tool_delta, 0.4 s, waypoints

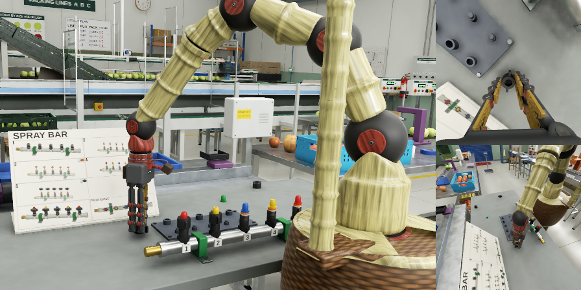R -201 451 1196, 0 100 0, -22 0 -98, 32. Base. Camera 1337, 1 18 98, 100 -4 0

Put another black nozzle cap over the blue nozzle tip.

R536500438500500452468 B500500500
